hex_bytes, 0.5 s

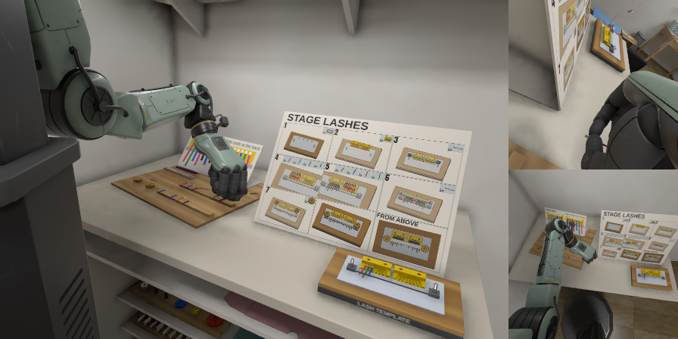R -59 322 718, -5 100 -3, 72 1 -70, 0, tips 22 48 129, 25 64 131, 8 53 80, -13 50 71. Base. Camera 384, 1 32 95, 100 -3 0

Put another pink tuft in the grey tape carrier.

8AEEB27EC83B76873BFFF800800800800800800800800800800800800800800800
